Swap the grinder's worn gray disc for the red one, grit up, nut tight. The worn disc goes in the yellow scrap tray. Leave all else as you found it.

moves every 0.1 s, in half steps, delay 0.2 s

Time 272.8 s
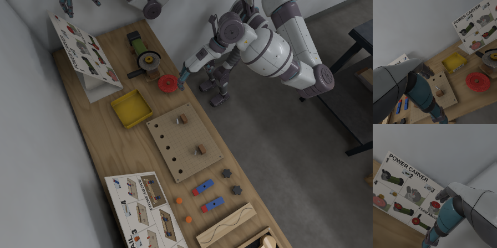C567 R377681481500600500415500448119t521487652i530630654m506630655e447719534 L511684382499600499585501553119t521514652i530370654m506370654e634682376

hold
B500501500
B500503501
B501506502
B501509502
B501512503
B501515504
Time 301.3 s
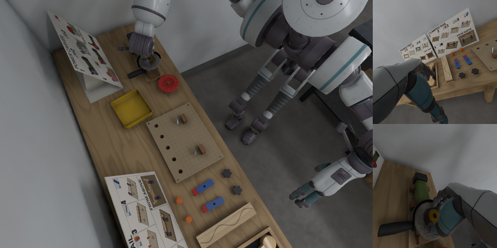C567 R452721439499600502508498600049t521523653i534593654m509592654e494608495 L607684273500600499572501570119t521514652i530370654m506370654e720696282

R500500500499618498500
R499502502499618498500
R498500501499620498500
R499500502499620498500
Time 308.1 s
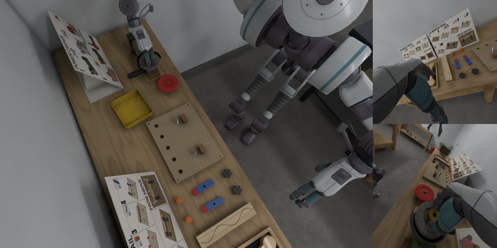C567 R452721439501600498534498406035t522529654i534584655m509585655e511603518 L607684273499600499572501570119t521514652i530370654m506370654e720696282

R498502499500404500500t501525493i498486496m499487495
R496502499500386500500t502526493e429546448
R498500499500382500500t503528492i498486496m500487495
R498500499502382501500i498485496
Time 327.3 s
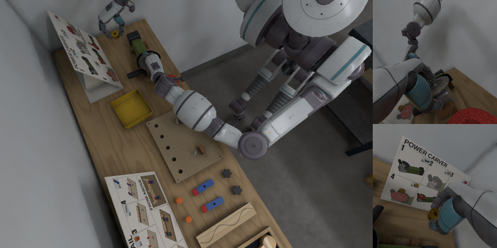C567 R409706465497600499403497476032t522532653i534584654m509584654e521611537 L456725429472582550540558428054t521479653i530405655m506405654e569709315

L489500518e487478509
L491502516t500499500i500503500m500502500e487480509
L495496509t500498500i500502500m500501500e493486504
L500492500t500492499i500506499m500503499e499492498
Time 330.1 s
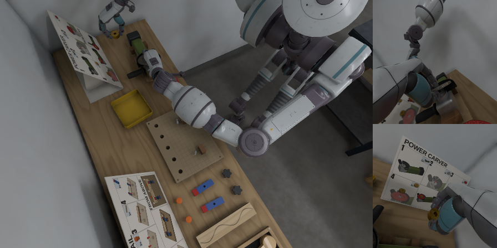C567 R409706465497600499403497476032t521532653i534584654m509584654e521611537 L456719430472582551540558429011t522455650i529425653m506422654e567700314

L498496501
L498482501
L497472503e494468498
L497466503e493450496
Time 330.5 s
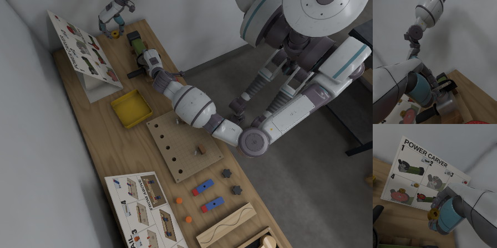C567 R409706465497600499403497476032t521532653i534584654m509584654e521611537 L456719430472582551540558429011t522454651i529425653m506422654e567699314

L499466504e493448496
L499466502e494458498
L499466502498500499500i500512496m500505498e496466499
R500500500 L500462500496500499500e496462499
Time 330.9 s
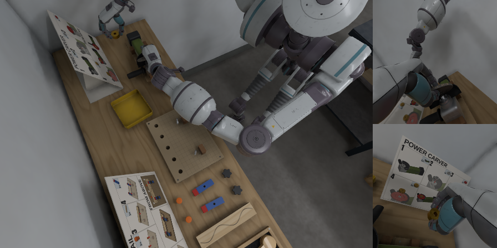C567 R409706465498600499403497476032t521532653i534584654m509584654e521611537 L455713431472582550540557429006t523452650i529426653m506424653e565692314

L504458495491500495500t501488496e497440497
L508448488484500491500e496412499
L506442477478498488500i500512496m500505499e497388503
L503442468475496485500e500382508
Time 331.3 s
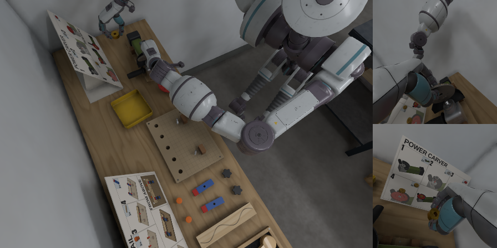C567 R409706465498600499403498476032t521532653i534584654m509584654e521611537 L455704430474585546541553426004t523451650i529427653m506425653e564683314

L490454454477488485500
L476476442485476488500
L463494430490464491500t501487496i500513496m501506498
L458506424494460492500e516444494
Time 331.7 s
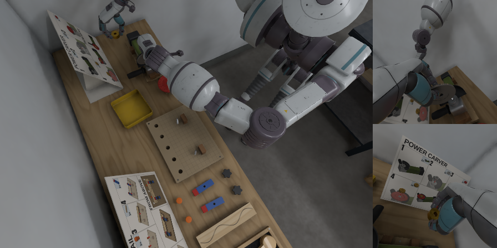C567 R409706465498600499403497476032t521532653i534584654m509584654e521611537 L455695423480593531550537422004t523451650i529427653m505426654e565661315

L454508423493460494500e517464492
L454510423493462494500t501485495i500514495m500506497e507484496
L454510425493462494500e505492497
L454510425493460494500e498500501
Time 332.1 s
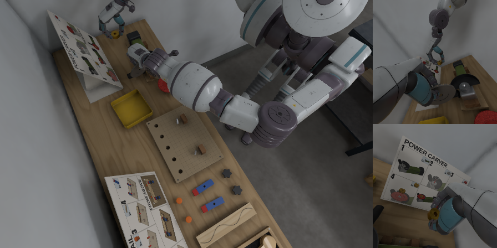C567 R409706465497600499403497476032t521532653i534584654m509584654e521611537 L446696407479595521572530437004t523451650i529427654m506426654e568650313

L452510427493460494500e495506505
L452510427493460494500e490516508
L453512427493460494500e488528507
L453514427493460494500
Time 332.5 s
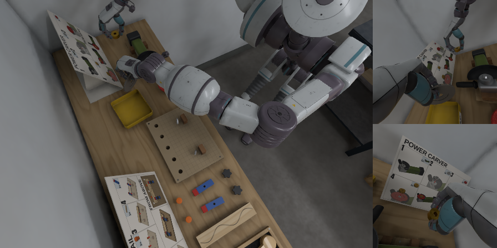C567 R409706465497600499403497476032t521532653i534584654m509584654e521611537 L437698391480597512588523458004t523451651i530427654m506426654e568650314

L463520438496466501500e492512506
L478526461498478514500e505530483
Re501504502 L492536477503488528500e519554460
L501540488505496536500
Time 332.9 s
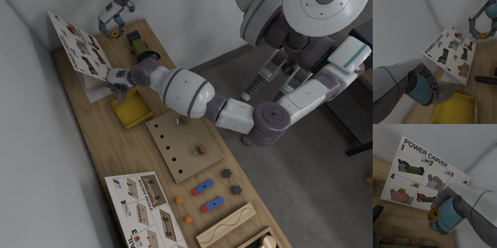C567 R409706465498600499403497476032t521532653i534584654m509584654e521611537 L429702377481598505596520481004t523451651i530427654m506426654e565654315

L505542495506500539500
L508544502507502537500
L505532504505500526500
L503516503503500513500
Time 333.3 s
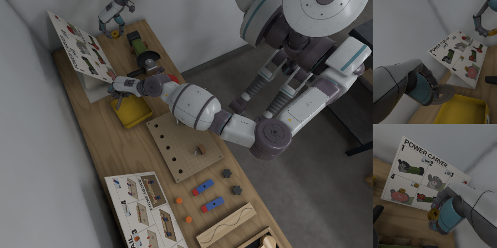C567 R409706465497600499403497476032t521532653i534584654m509584654e521611537 L428709375457590507589543485004t523451651i530427654m506426654e570666307

hold
hold
hold
hold
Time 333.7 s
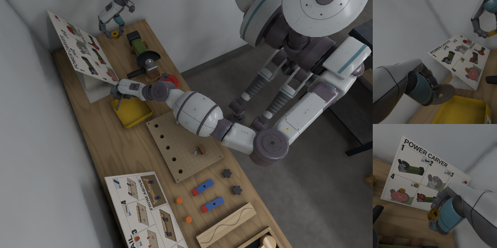C567 R409706465498600499403497476032t521532653i534584654m509584654e521611537 L428713376450586508585551485004t523451651i530427654m506426654e573678303

L501512498
L501524498
L502530501e502522499
L502528501e502518499
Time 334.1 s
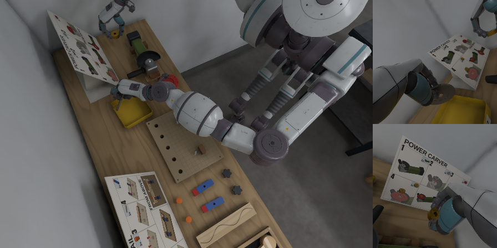C567 R409706465497600499403497476032t521532653i534584654m509584654e521611537 L428714375450586508585551485004t523451651i530427654m506426654e573678303

Re499494496 L502528501499500502500e502522501
L502530499e502524501
L502528501
L502526499t501488496i500513495
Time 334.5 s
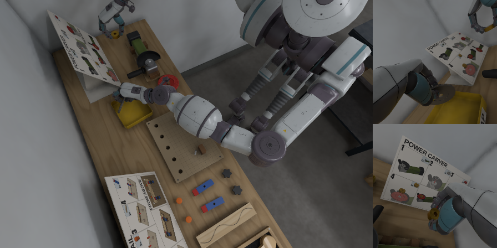C567 R409706465497600499403497476032t521532653i534584654m509584654e521611537 L428720376449586508585551485004t523451651i530427654m506426654e573683303

L504520501501500496500t500491497i500511496m500505498
L507520498500500492500t500494498i500508497m500504498
L511518499498500491500t500498499i500502499m500501499
L513522497496500491500t500499499i500499500m500499500
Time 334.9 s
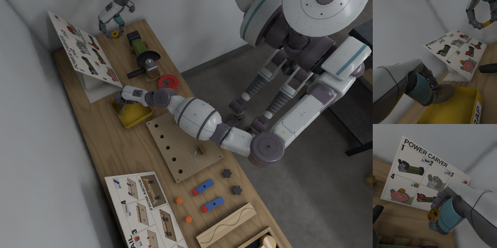C567 R409706465498600499403497476032t521532653i534584654m509584654e521610537 L429725375451587509585550486004t523451651i530428654m506426654e574687303

Rt502527492m500485494 L511522499499500489500t500498499
L509524498499500489500t500498499
L507526498499500489500i500499500m500499500
L505526497498500491500t500498499i500498500m500498500e492482506
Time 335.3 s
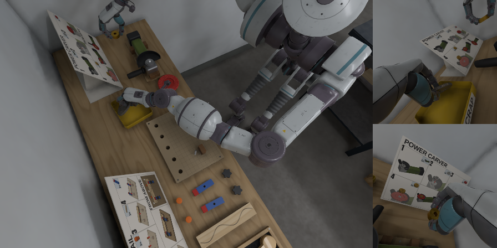C567 R409706465497600499403497476032t521532653i534584654m509584654e521610537 L431730375457590508589544485009t522455652i530426654m505425654e573684303

L502528499498500491500t500502499i499494500m500494500e492486508
L502530501498500491500t500501500i499497500m500496501
L502528501498500493500t499505500i500494500m501493501
L500524500499500496500t499506501m501495501
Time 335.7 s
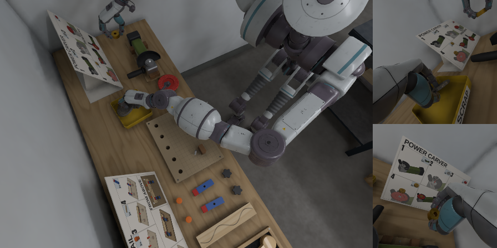C567 R409706465497600499403497476032t521532653i534584654m509584654e521610537 L433735375462592507591539485018t522459652i530421654m505421654e573682304

L500520500499500496500t499510501i500492500m500493500
L498518499500500494500t499512501i500494500m500495500
L500510500t499511500i500496500
Lt500508500i500499500m500499500
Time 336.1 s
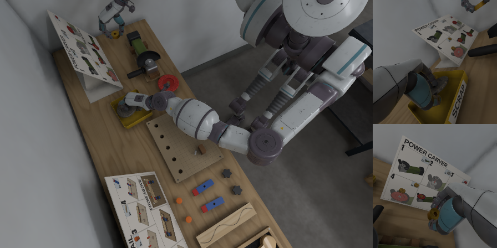C567 R409706465498600499403497476032t521532653i534584654m509584654e521610537 L433740375465593506592536484031t522466653i530416654m506415655e572683305

hold
hold
Lt500504501
hold
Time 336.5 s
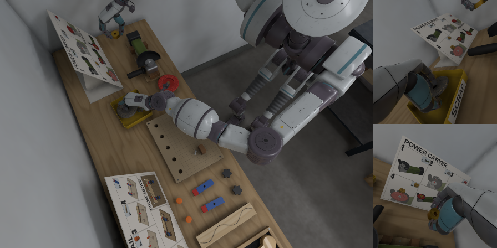C567 R409706465497600499403497476032t521532653i534584654m509584654e521610537 L433741375467594506593534484042t521474653i530412654m506412655e571682306

Lt500507501i500496500m500496500
L506504500t500511500i500494500m500494500
L515504498t500512500
L519506497t500511500
L520506495t500509501
L518504495
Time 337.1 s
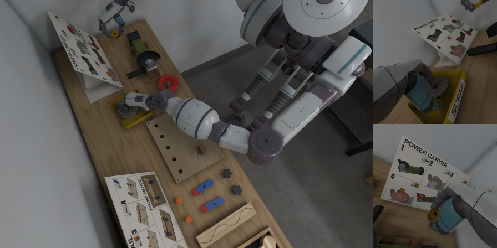C567 R409706465498600499403497476032t521532653i534584654m509584654e521610537 L434740375467594506593534484051t521478653i530407654m506407655e572682305

L516498496t500510501i500498500m500497500e509494488
L511486499t500513500i500494500m500494500e506484491
L506468500t500516499i500491500m500491500e504474495
L502448499i500489500m500490500e504464495
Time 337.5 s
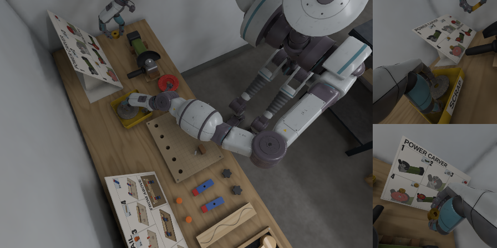C567 R409706465497600499403497476032t521532653i534584654m509584654e521610537 L438740374467594506593534484056t521482653i530406654m506405655e574682302

L504438499t500505500i500489500m500489500e504458495
L509438506t500503500i500489500m500489500e503456497
L519442515499498498500t500505501i500489500m500489500e502458499
L535458532498494491500t500508500i500489500m500489500e499458504
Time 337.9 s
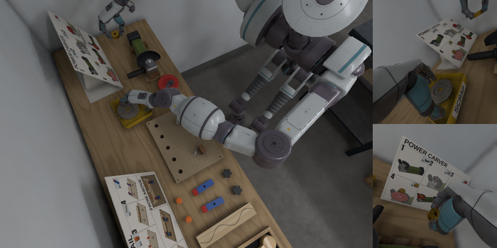C567 R409706465498600499403497476032t521532653i534584654m509584654e521611537 L438733374466594506593534484081t521497653i530395654m506395655e575676301

L549472549500492485500t500510500i500490500m500489500
Rt503527492i497488497 L559480564498490483500t500510499i500489499m500489499
L568488570497490481500t500509499i500492499m500490500e487462519
L571488573497490481500i500495499e483458524
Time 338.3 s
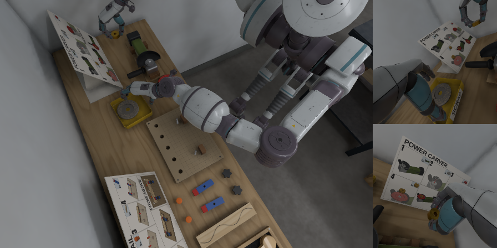C567 R409706465497600499403497476032t521532653i534584654m509584654e521610537 L445722380471596504595530487106t521505653i530379655m506380655e575668301

L571488573498488479500i500498500m500497500e480458530
L571490573498488479500e476462535
L569490573497488481500e475464539
L566488570499490481500e477464537
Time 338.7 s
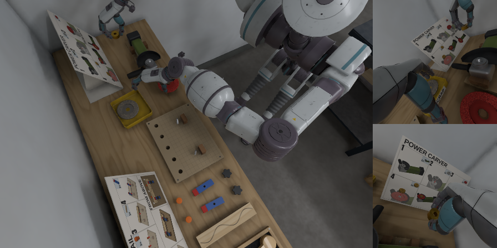C567 R409706465498600499403497476032t522532653i533584654m509584654e521610537 L460720394483599502598517495119t521514652i530371653m506370655e572661306

L560494562498492483500e478474535
L545504547498494485500e482484528
L532516534499496489500e484502521
L518528517e485530508
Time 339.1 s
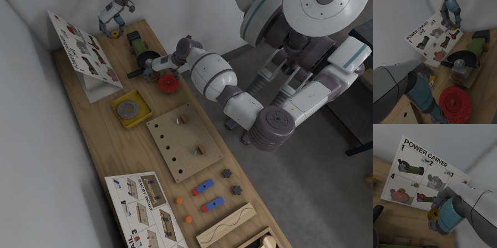C567 R409706465498600499403498476032t522532653i533584654m509584654e521610537 L474718408495600500600505502119t521514652i530370654m506370654e568654312

L507530506e489554501
L499522502e495544496
Le499518498
hold
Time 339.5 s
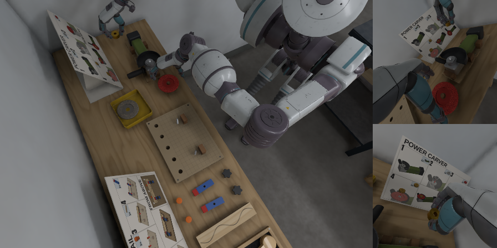C567 R409706465498600499403497476032t522532653i533584654m509584654e521610537 L478722413500600500600500504119t521514652i530370654m506370654e565659315

hold
hold
hold
hold
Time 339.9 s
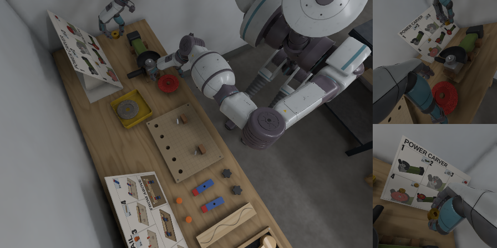C567 R409706465497600499403497476032t522532653i533584654m509584654e521611537 L478723413500600500600500504119t521514652i530370654m506370654e565661314

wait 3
Rt501527492i499488497
hold
L500514500
L499530502
